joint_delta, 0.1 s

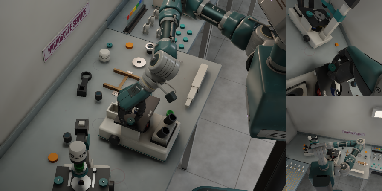R joints 94 38 -97 127 54 -70 70, 456 17 151, 1 -1 -100, 89 45 1, 15, tips 16 25 124, 18 66 126, 7 45 69, -10 42 62, -22 41 56. Torso joints 640. Base. Camera 385 862 1186, 3 -68 -73, -99 -9 5

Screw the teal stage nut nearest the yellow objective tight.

R500500500500500500500493t486506500i514494500m500500499r500500500l500500500 B500500500
